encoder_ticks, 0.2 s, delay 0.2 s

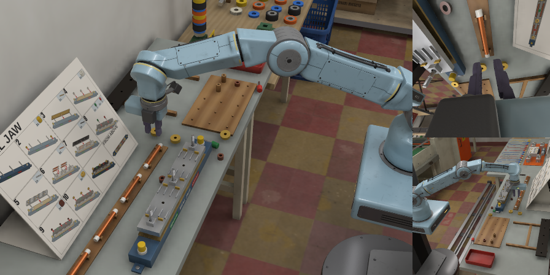R joints -17 62 8 42 -35 91 -92, 718 234 100, 0 -1 -100, 100 -4 0, 20. Torso joints 505. Base. Camera 238 1190 1003, 25 -71 -66, -94 -33 0
1854,2753,2143,2531,1652,3081,1002,20,505,0,0,2048

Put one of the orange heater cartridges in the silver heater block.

1852,2754,2142,2529,1651,3082,1002,20,505,0,61,2048
